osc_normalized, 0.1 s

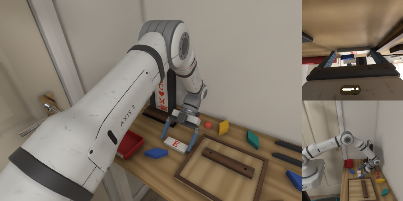R 544 30 17, -74 8 -67, -10 -99 0, 110. Base. Camera 113 -180 526, 68 49 -54, 54 -84 -8

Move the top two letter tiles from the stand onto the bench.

[0.000, 0.000, 0.000, 0.007, 0.001, 0.007, -0.27, 0.000, 0.000, 0.000]
